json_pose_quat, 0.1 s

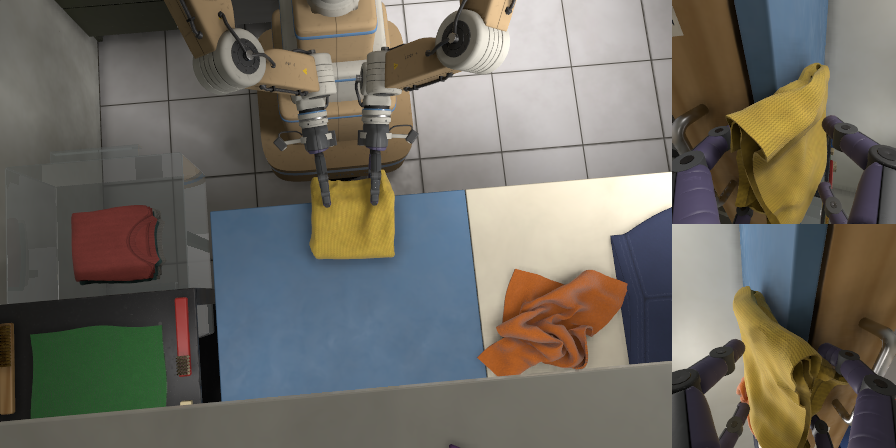R 455 -58 824, 94 7 -32, -32 -3 -95, 68, tips 0 -45 146, 0 40 147. L 461 42 824, 94 -12 -32, 32 -4 95, 67, tips 0 44 146, 0 -39 146. Base. Camera 658 -57 1972, -12 1 -99, 9 100 0
{"right": {"position": [0.455, -0.058, 0.824], "rotation": [0.425, -0.596, 0.554, -0.397], "gripper": 0.068, "thumb": [0.000, -0.045, 0.146], "index": [0.000, 0.040, 0.147]}, "left": {"position": [0.461, 0.042, 0.824], "rotation": [0.437, 0.608, 0.539, 0.386], "gripper": 0.067, "thumb": [0.000, 0.044, 0.146], "index": [0.000, -0.039, 0.146]}, "base": [0.000, 0.000, 0.000]}

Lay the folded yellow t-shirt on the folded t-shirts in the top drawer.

{"right": {"position": [0.455, -0.057, 0.826], "gripper": 0.052, "thumb": [0.000, -0.035, 0.145], "index": [0.000, 0.028, 0.145]}, "left": {"position": [0.460, 0.042, 0.826], "gripper": 0.065, "thumb": [0.000, 0.040, 0.146], "index": [0.000, -0.039, 0.147]}}
